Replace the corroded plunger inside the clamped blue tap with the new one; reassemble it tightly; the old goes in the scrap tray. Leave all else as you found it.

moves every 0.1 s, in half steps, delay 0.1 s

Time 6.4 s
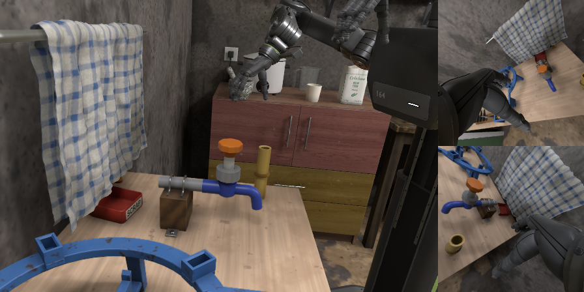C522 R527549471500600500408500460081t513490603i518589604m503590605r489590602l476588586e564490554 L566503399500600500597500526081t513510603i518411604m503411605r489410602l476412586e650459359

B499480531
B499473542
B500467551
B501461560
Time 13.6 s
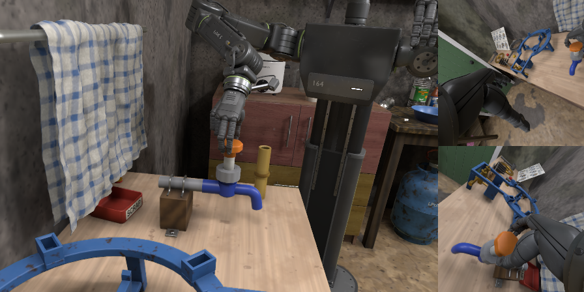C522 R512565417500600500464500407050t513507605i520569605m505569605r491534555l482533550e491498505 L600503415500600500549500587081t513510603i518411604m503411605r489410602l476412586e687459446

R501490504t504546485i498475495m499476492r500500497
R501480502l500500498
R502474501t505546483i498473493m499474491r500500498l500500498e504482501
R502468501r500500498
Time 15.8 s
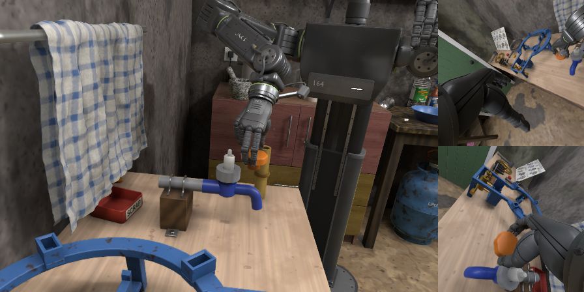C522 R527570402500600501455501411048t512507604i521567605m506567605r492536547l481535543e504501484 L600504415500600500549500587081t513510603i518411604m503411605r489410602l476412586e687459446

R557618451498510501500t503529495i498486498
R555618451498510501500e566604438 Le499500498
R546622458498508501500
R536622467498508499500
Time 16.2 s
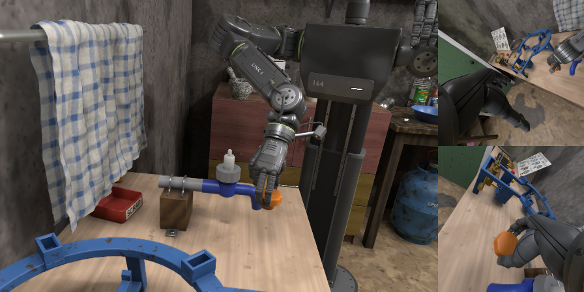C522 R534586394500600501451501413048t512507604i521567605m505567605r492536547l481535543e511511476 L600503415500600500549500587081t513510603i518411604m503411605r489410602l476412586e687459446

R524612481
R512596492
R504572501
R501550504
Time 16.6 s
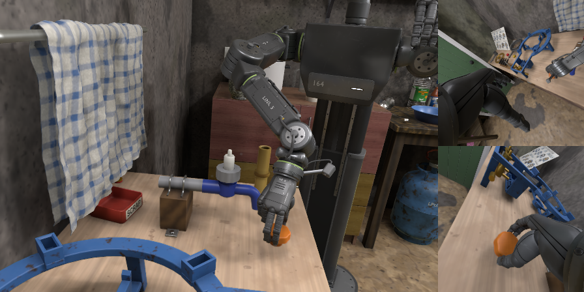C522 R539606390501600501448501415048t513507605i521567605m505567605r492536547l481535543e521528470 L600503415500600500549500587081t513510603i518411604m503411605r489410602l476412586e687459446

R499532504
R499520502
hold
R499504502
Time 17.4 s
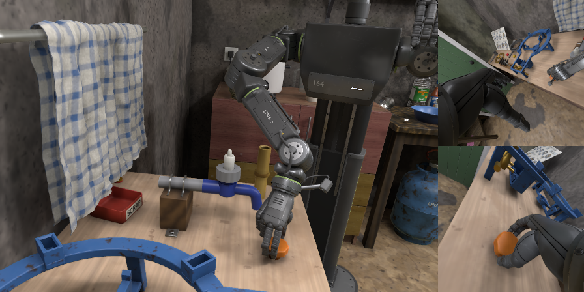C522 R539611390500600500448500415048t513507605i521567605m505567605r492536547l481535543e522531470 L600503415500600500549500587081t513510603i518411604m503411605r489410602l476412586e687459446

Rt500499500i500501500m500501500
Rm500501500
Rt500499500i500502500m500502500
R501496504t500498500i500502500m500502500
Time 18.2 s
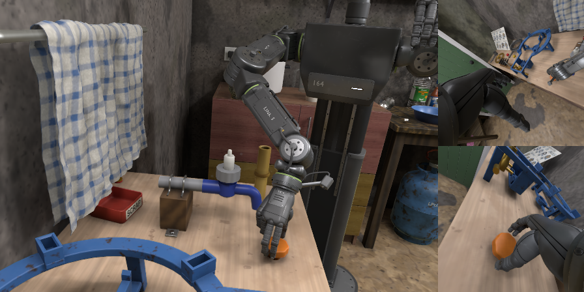C522 R539607390500600500448500415069t513497605i520579606m506578605r492535550l481535545e520528470 L600503415500600500549500587081t513510603i518411604m503411605r489410602l476412586e687458446

R485404514500514500500r500498503l501498504
R476394525500528500500t500501500r500499503e468434513
R461386540500544500500l500500503e466426518 Le497502497
R454382550500556500500e469420521
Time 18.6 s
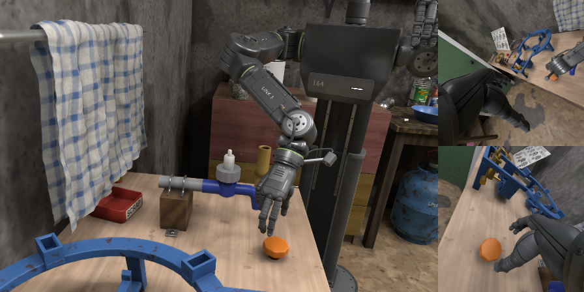C522 R537594392500600499441500419071t513497605i520581605m506581605r492534553l482533548e517521472 L600504415500600500549500587081t513510603i518411604m503411605r489410602l476412586e687459446

R446378559502564499500r500500502e477406521
R443380562502570499500e493388519
R434392568502578501500e505380519
R426410577502590501500e518384518
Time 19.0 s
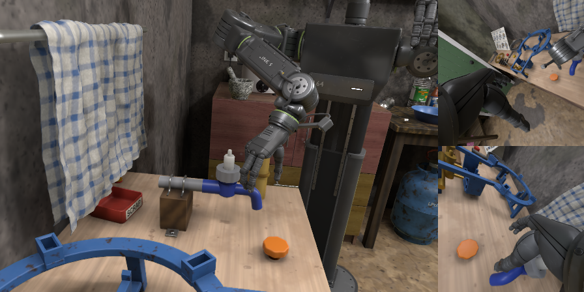C522 R528573402501600499414500449071t513498605i520581605m505581605r492533556l482533550e512501476 L600503415500600500549500587081t513510603i518411604m503411605r489410602l476412586e687459446

R417436583502598501500e521402517
R417464583502602501500e522430511
R433506566502594501500e529470492
R455542546501584502500e534506474
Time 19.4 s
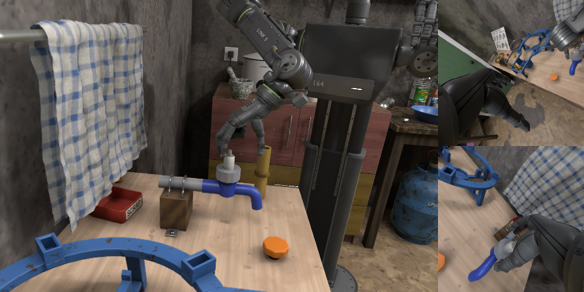C522 R515566414500600500400500498071t513498605i520581605m505581605r492533556l482533550e515488478 L600503415500600500549500587081t513510603i518411604m503411605r489410602l476412586e687459446

R476564525501566502500e535532463
R491566513501548502500e531540464
R497556505500530500500
R499542504500516500500
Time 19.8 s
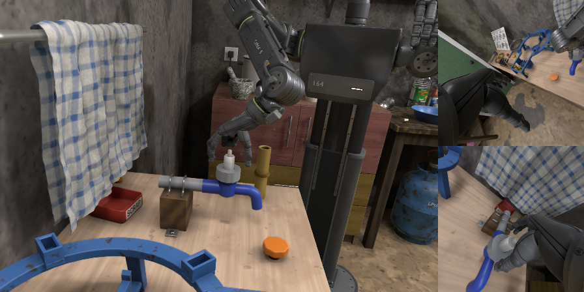C522 R513576417500600500404500529071t513498605i520581605m505581605r492533556l482533550e520493473 L600504415500600500549500587081t513510603i518411604m503411605r489410602l476412586e687459446

R499528504
R499520504
hold
hold
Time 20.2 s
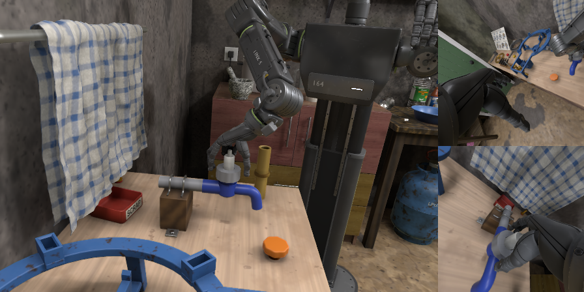C522 R512580417500600500405500532071t513498605i520581605m505581605r492533556l482533550e520496472 L600503415500600500549500587081t513510603i518411604m503411605r489410602l476412586e687459446

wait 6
R499500504
hold
hold
R499498502
hold
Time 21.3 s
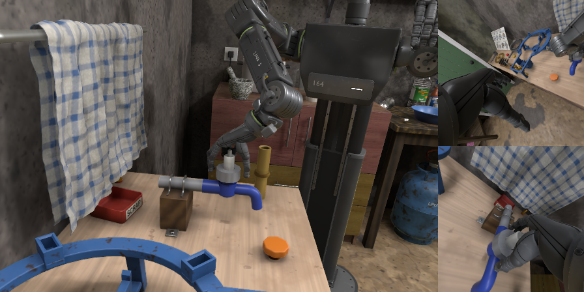C522 R512581417500600500405500532071t513498605i520581605m505581605r492533556l482533550e520496472 L600503415500600500549500587081t513510603i518411604m503411605r489410602l476412586e687459446

R499498502
Rt500503500i499498500m500497500
Rt500505500i499495500m500495500
R499498502500498500500t500505500m500495500
Rt500505500i500496500m500495500
R501498502500496500500t500505500i500496500m500495500
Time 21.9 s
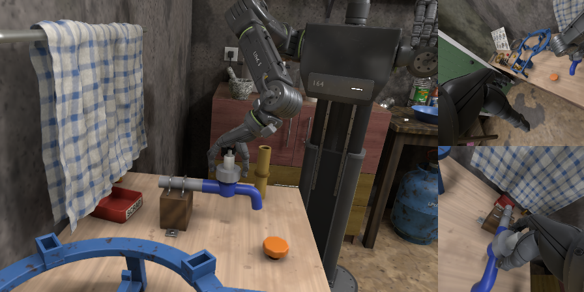C522 R512581417500600500405500531061t513502605i520577605m505576605r492533556l482533550e520496472 L600503415500600500549500587081t513510603i518411604m503411605r489410602l476412586e687459446

Rt500505500i500496500m500495500
R501500504500492500500t500504500i500496500m500495500
R499498504500474500500t500504500i500496500m500500499
R499498504500448500500t499500500i501500500m500499500
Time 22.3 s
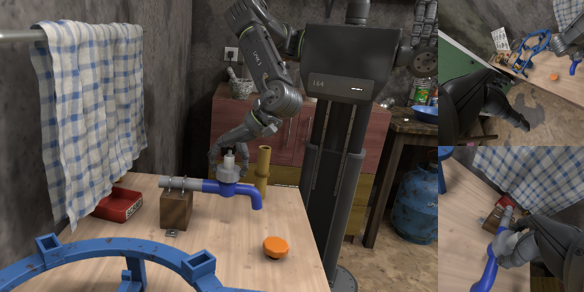C522 R512581417500600500404500526053t513507605i520572605m505572605r492533556l482533550e520496473 L600503415500600500549500587081t513510603i518411604m503411605r489410602l476412586e687459446

R499498504500422500500t500518499i500492500m500491499r500500499l500500499e458480535
R499498504500402500500t502536491i499483498m500482496r500500497l501500498
R499498504499392498500t503547483i498477496m499477493e422500563
R499498504499386498500r500500497l501500498e404524579
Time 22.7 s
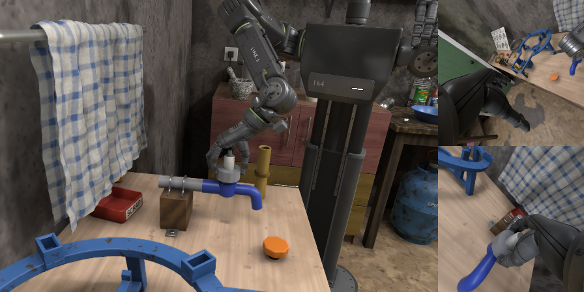C522 R512581417500600501402500480049t514509605i520570605m505571605r492533553l482533548e512492479 L600503415500600500549500587081t513510603i518411604m503411605r489410602l476412586e687459446

R499498504499384498500t503547482i498476495m500476493l500500498e393552592
R497498503498386501500i498475495r500500498l500500498e398564597
R497498503498396501500r500500498l500500498
R497496503496410501500e441540573
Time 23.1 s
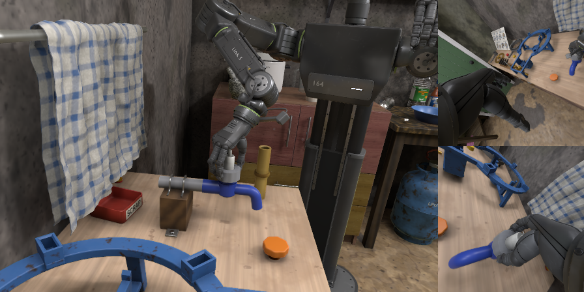C522 R513581417500600501427501432048t514509605i521570605m506571605r492533551l482533546e500498490 L600503415500600500549500587081t513510603i518411604m503411605r489410602l476412586e687459446

R497498503498438501500t502547481r500500498l500501498
hold
hold
Rr499501499l500501499
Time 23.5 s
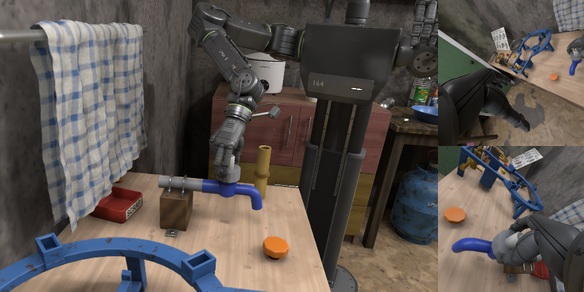C522 R512580417500600500453500412048t514509605i521570605m506571605r492533549l482534544e493502499 L600503415500600500549500587081t513510603i518411604m503411605r489410602l476412586e687459446

hold
hold
R494498502t500537489i498481497m499481495r500501499
R490500503t500513499i499494500m500493499r501500500
R480502502500504500500t500499500i500501500m500501500
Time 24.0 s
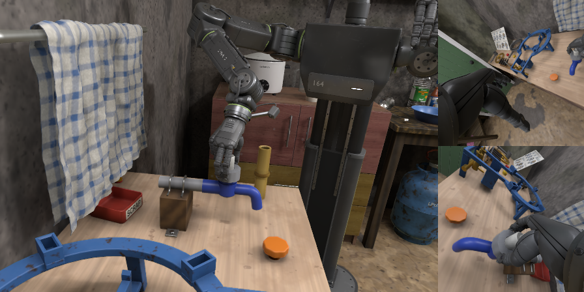C522 R512580417500600500454500411049t515509605i521570605m506571605r492535548l482535543e493503499 L600503415500600500549500587081t513510603i518411604m503411605r489410602l476412586e687459446

R466504499500508500500i500502500r500499501
R454504490500512500500t499500500i500502500m500503500
R447502480500516500500t498501500i500503500m500503500
R447500467500518500500t498501500i500506500m500506500r500500501l500499501
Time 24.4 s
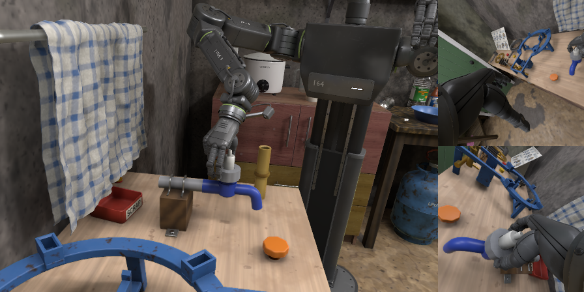C522 R508581417500600500451500413060t515500604i521572606m506572605r492534549l482535543e492503500 L600503415500600500549500587081t513510603i518411604m503411605r489410602l476412586e687459446

R453500457498518501500t499498500i499510500m500510500r500500503l500500502
R467500449498518501500t502498500i499510500m500511500l500499503
R481500447498518501500t505500501i499505500m499506500r500499503
R500498450498520501500t507502501i499500500m499500500r500500502l501498503
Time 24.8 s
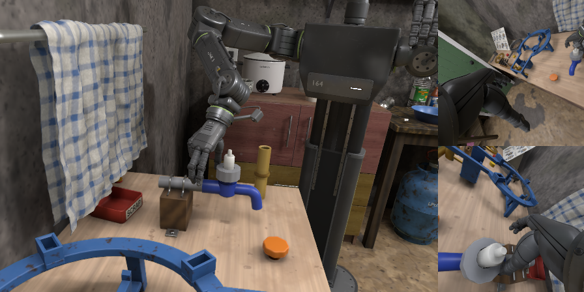C522 R500581409500600500443500418076t506495603i520583606m506584605r492533552l482534546e495505495 L599503415500600500549500587081t513510603i518411604m503411605r489410602l476412586e687459446

R515496456498520501500t509503502i500497500m500497500r500500502
R530498467500520500500t513503502m500497500l500499502e535502453
R542500480500520500500t515500501r500500502
R548500495500520500500t515495500l500500501
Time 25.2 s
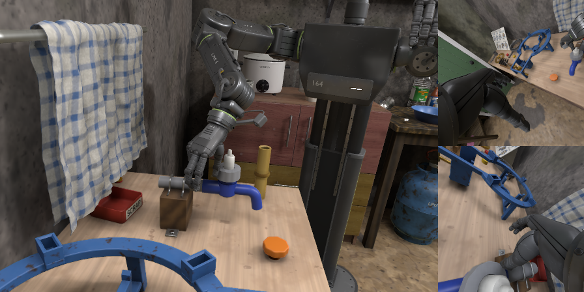C522 R502581403500600500435501424062t511506606i520580606m505581605r492533554l482532549e499506489 L599503415500600500549500587081t513510603i518411604m503411605r489410602l476412586e687459446

R549498511498520501500t510491499
R541498528498520501500t504490498r500501501l500500501
R530498541500518500500t500491498
R518498549500518500500t498491498
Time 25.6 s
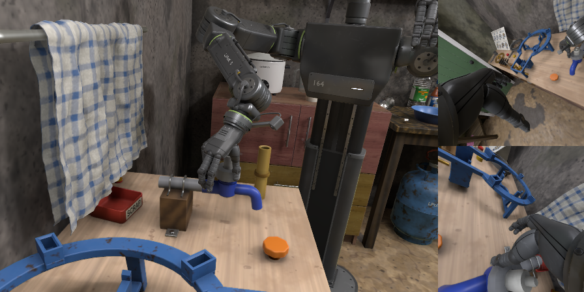C522 R509581405500600500428500431068t523500605i520580606m505581605r492534555l482532550e500505487 L600503415500600500549500587081t513510603i518411604m503411605r489410602l476412586e688459446

R504498553500518500500t496493499
R488498553500518500500t495495499
R475498551500516500500t494498500e482490526
R462498542500516500500t492501500
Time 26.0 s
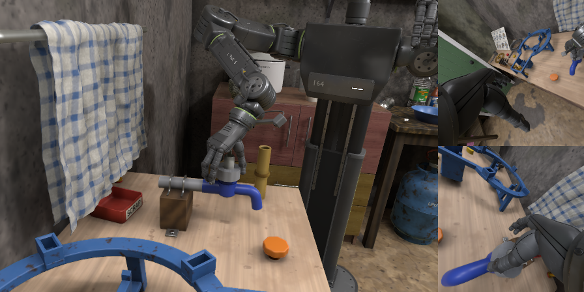C522 R510581412500600500422500438076t523491603i520580606m505581605r492534556l482532550e499504490 L600503415500600500549500587081t513510603i518411604m503411605r489410602l476412586e687459446

R451498532500516500500t489504501
R442498516502516499500t488508502
R439498498502518499500t489511502
R445500482500518500500t495513502
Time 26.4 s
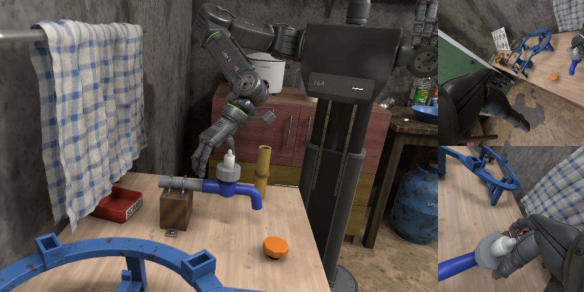C522 R503580418500600500417500445079t509489602i520580606m505581605r492534556l482532550e496503494 L600503416500600500549500587081t513510603i518411604m503411605r489410602l476412586e687459446

R460500470500518500500t501512502
R477498463500518500500t505510502
R493496460500518500500t506506501
R508496462500518500500t507502501
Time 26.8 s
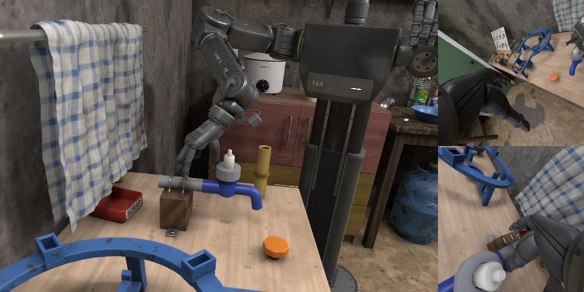C522 R496580412500600500411500454064t506504604i520580606m505581605r492534556l482532550e498505490 L600503415500600500549500587081t513510603i518411604m503411605r489410602l476412586e687459446

R521498465498518501500t508499501
R534498474498518501500t508496500e536506457
R543498484500518500500t507493500e533500464
R550500500501516502500t505490499
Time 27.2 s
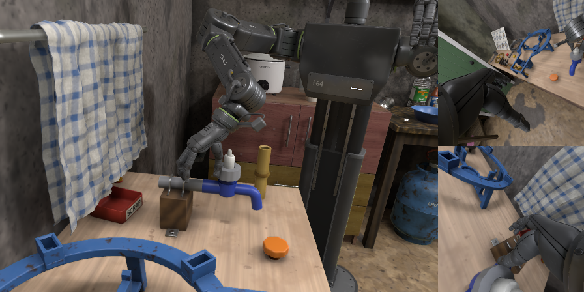C522 R499580407501600500408500462060t513508605i520580606m505581605r492534556l482532550e501507486 L600503415500600500549500587081t513510603i518411604m503411605r489410602l476412586e687459446

R550500515501516502500t502488499
R545498533501516502500t498487498e514482490
R533498545498516501500t494488498e509474495
R517496553500516500500t492490498e505464503
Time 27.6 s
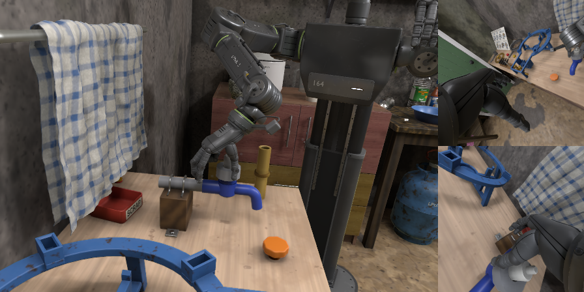C522 R506580409500600500405500470069t522499605i520580606m505581605r492534556l482532550e505505482 L600504415500600500549500587081t513510603i518411604m503411605r489410602l476412586e688459446

R502498560500516500500t490494499e501458510
R485498558500518500500t489499500
R471498554500518500500t489504500
R459500540502518499500t491508501
